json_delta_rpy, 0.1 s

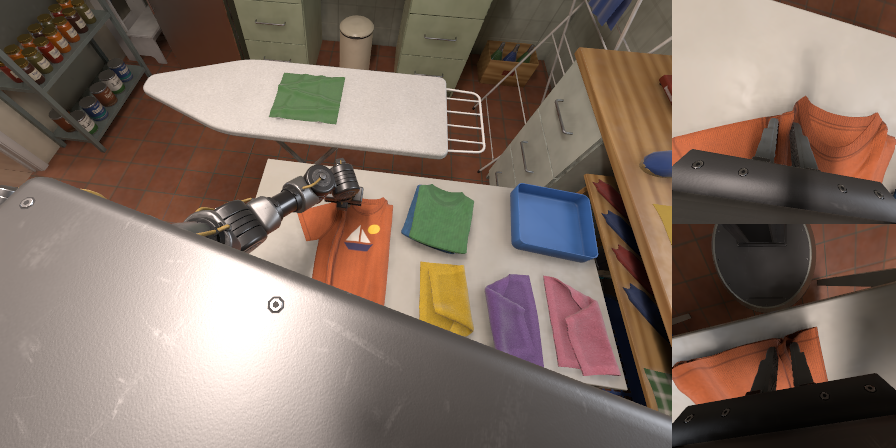R 196 90 795, 5 2 -100, -21 98 1, 18. L 562 170 796, 25 5 -97, 22 -97 0, 18. Base. Camera 106 23 1619, 41 16 -90, 36 -93 0

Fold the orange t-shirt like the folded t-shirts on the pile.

{"right": {"position": {"x": 0.0, "y": -1.0, "z": 0.1}, "rotation": {"roll": 0.3, "pitch": 0.2, "yaw": 0.0}, "grip": 0.13}, "left": {"position": {"x": 0.1, "y": -0.5, "z": 0.0}, "rotation": {"roll": 0.1, "pitch": -0.3, "yaw": 0.0}, "grip": 0.13}}
